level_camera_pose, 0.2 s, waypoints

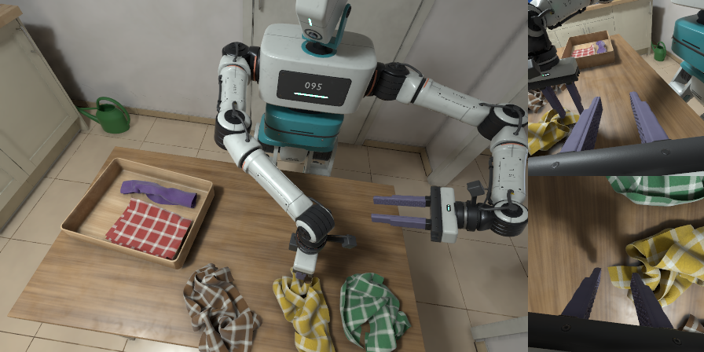R 154 749 245, 8 100 -1, -29 1 -96, 49. L 332 594 345, -85 43 30, 34 0 94, 46. Base. Camera 800, 5 80 59, 100 -6 0
R538687311508600499471501404049 L583649336415543530534500594046 B500500500

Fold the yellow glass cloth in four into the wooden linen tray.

R538694311507600499473501404049 L583648336415542530533500594046
